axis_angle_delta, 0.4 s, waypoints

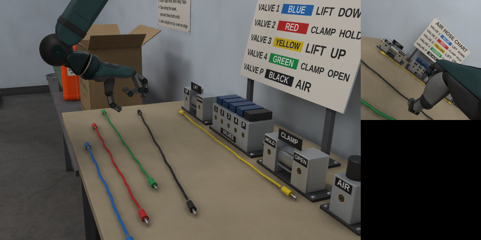R 398 32 129, 37 7 -93, 93 -3 36, 40, tips 16 7 121, 16 81 115, 6 44 74. Base. Camera 186 -928 406, 33 89 -32, 94 -34 1

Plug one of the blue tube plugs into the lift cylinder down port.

position: -8.4 -1.1 -2.0; rotation: 0.16 0.93 -0.33 14.4; gripper: 1.7; thumb: 0.1 1.7 -1.4; index: 0.1 -1.1 -0.7; middle: 0.0 0.0 0.0
base: 0.0 0.0 0.0
